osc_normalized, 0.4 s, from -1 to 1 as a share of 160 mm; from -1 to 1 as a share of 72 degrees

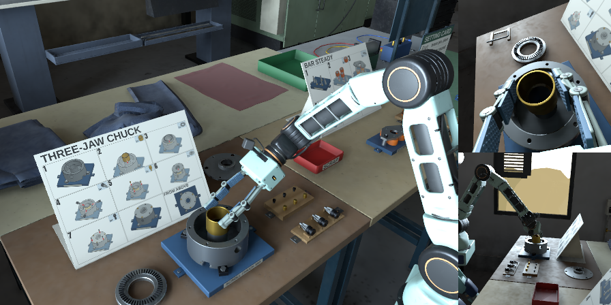R 531 105 137, 27 78 -56, 94 -33 0, 59. Camera 68 691 805, 50 -67 -55, -79 -61 3

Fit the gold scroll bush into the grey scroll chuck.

[0.005, 0.003, -0.194, 0.000, 0.000, 0.000, 0.35]
